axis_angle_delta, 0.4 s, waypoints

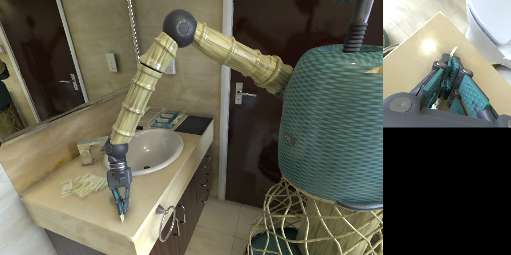R 807 -47 26, 1 46 -89, 100 -2 0, 3. Base. Camera 633 553 634, -15 -88 -45, -98 18 -4

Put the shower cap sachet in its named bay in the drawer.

position: 0.1 0.0 0.5; rotation: -0.03 0.98 -0.18 0.5; gripper: 0.3
base: 0.0 0.0 0.0
